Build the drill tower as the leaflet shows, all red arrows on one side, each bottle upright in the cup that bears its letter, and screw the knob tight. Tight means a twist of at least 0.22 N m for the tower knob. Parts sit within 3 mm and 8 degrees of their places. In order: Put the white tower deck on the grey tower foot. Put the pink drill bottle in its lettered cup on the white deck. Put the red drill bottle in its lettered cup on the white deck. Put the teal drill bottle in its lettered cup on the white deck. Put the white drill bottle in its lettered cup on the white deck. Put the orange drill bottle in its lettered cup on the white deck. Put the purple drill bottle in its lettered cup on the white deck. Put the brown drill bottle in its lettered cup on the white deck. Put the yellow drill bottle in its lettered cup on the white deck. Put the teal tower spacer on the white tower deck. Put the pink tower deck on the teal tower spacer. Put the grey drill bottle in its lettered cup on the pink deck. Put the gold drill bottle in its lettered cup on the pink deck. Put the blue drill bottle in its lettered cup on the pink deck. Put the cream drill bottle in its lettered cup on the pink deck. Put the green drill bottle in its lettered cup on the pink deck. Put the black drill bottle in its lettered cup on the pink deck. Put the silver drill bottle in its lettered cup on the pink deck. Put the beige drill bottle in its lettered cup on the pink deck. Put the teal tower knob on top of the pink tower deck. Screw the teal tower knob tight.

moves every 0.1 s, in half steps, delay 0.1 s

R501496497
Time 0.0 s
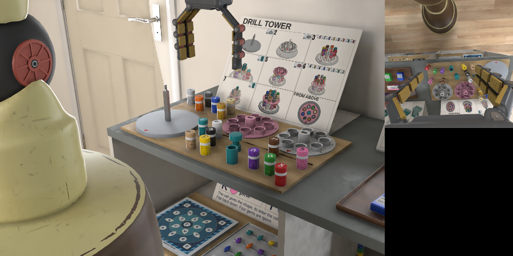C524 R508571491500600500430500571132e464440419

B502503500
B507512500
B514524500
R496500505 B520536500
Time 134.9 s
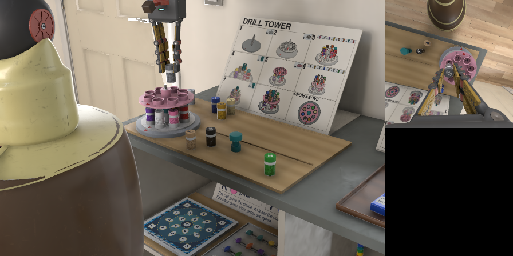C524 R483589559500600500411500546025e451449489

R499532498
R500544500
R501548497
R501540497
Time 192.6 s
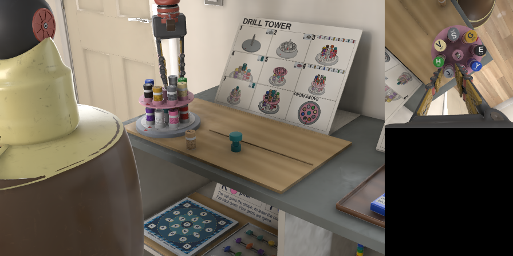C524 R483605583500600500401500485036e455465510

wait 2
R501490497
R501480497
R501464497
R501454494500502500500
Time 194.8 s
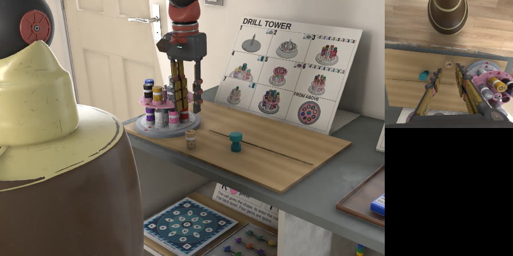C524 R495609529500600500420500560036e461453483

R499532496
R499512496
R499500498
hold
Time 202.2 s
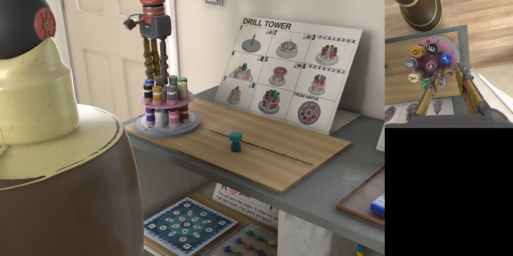C524 R473604583500600500438500578036e450463510

hold
R501490497
R501480497
R504462492
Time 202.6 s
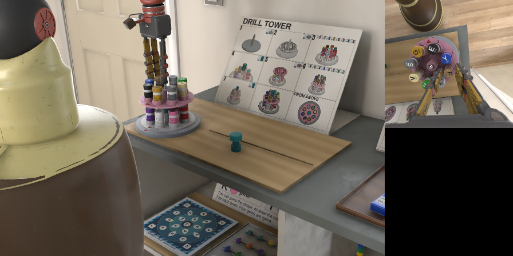C524 R473603583500600500438500578036e449463509

R510452483500496500500
R525458469500492500500
R538474450500488500507
R558488429500484500500
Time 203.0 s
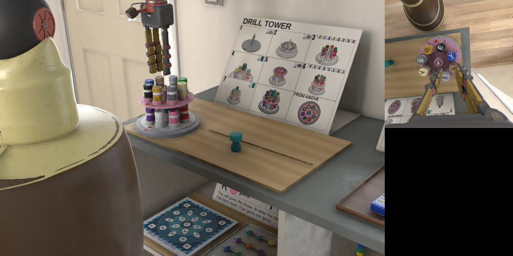C524 R476596579500600500435500576036e450458505

R571494416500480500500
R579496406498476501500
R579496403498474501500
R581498402500476500500
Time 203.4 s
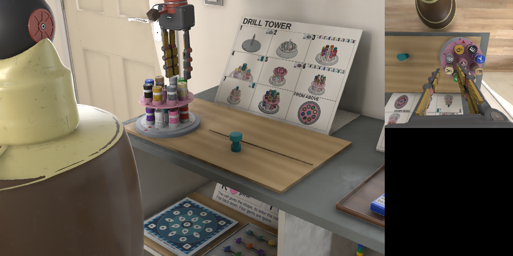C524 R491595562500600500424499565043e455454495

R581504402499476498500
R581518402499476498500
R581538402499474498500
R579562406499476498500
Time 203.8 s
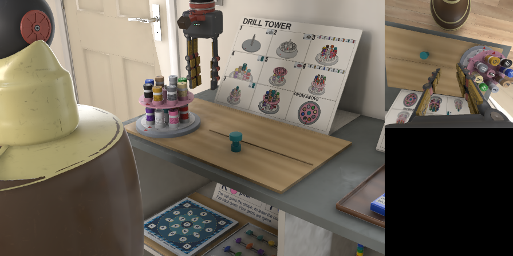C524 R507598542499600501414499551043e463452486

R571578413499478498500
R557578430499482498500
R540566449499488498500
R523542470498494497500
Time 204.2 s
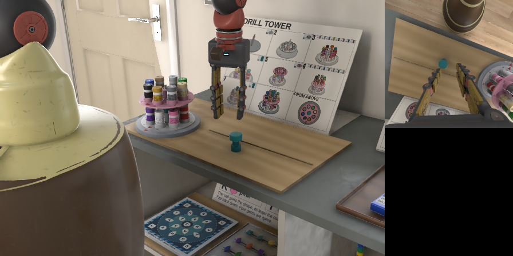C524 R521613526499600501408499538043e475459484

R510520483498496497500
R504502495501498497500
R499498498
hold
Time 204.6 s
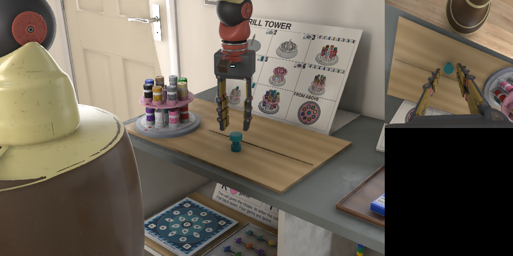C524 R523618523500600500407500536043e479462484

hold
hold
hold
R501504497
R501512497
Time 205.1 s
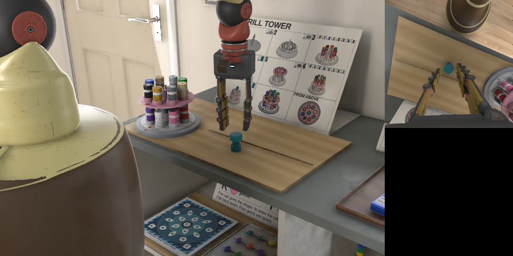C524 R523618523500600500407500536043e479462484

R501524497
R499528498
R498524497
R499514498
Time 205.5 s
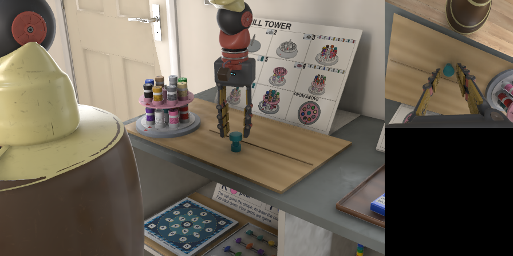C524 R524623523500600500407500536043e481465486

hold
hold
hold
R501498497500500500481
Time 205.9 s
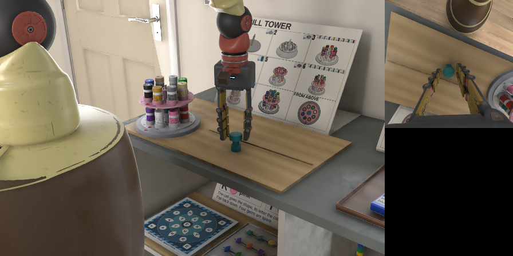C524 R523625523500600500407500536043e482467487

hold
hold
R499496498
hold
hold
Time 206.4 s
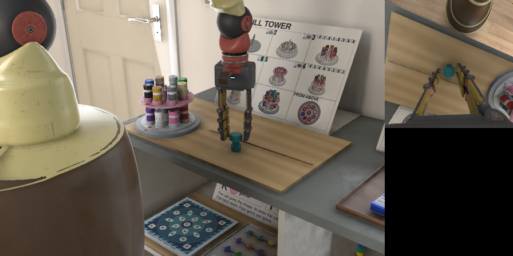C524 R524625523500600500407500536039e482467487

hold
hold
hold
hold
R497492499500496500490
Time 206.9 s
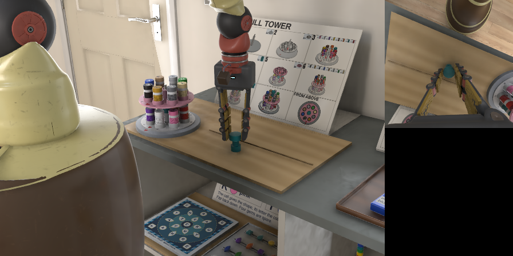C524 R524625523500600500407500536032e482467487

R495482503500490500500
R488464511500480500500
R479448519500466500500
R470436527500452500500
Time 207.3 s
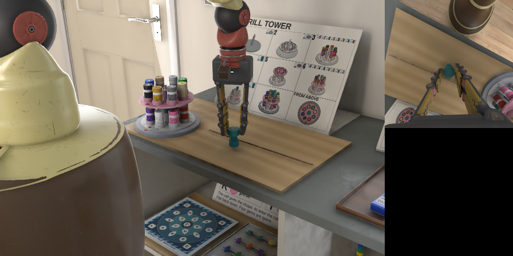C524 R522620525500600500403500526032e480465486

R465432534500440500500
R463428537500434500500
R459428540501430502500
R459428540499430503500
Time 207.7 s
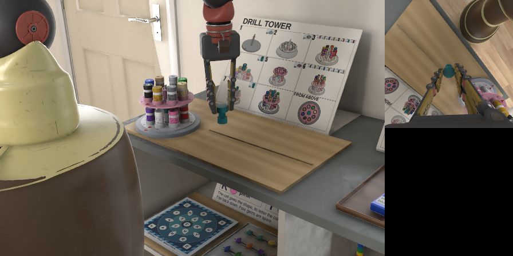C524 R514607533501600500401501483032e471457485

R462428540499430503500
R462430540501430502500
R462436540501430502500
R461450539500430500500
